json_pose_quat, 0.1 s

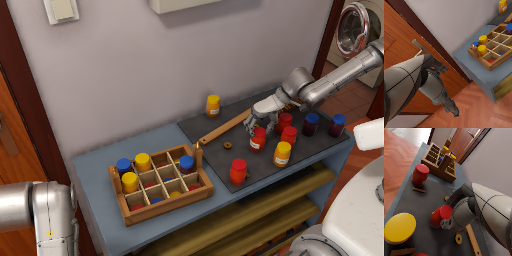R 534 -234 101, 0 0 -100, 58 82 0, 39, tips 14 23 134, 25 78 135, 6 78 135, -11 43 66. L 548 516 265, 0 0 -100, -94 34 0, 104, tips 9 10 133, 25 -112 135, 7 -113 135, -11 -113 131. Base. Camera 18 555 944, 55 -49 -68, -65 -76 2
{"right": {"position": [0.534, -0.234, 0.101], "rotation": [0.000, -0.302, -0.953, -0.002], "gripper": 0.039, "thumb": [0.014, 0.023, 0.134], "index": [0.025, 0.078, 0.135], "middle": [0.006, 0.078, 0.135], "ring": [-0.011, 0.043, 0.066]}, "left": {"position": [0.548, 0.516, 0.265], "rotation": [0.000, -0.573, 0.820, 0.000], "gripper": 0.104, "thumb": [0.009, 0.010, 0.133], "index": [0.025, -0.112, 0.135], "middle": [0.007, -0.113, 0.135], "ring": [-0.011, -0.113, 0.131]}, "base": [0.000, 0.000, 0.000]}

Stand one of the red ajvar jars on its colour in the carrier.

{"right": {"position": [0.534, -0.232, 0.134], "gripper": 0.024, "thumb": [0.018, 0.060, 0.122], "index": [0.023, 0.058, 0.131], "middle": [0.006, 0.059, 0.129], "ring": [-0.011, 0.045, 0.063]}, "left": {"position": [0.548, 0.517, 0.265]}}
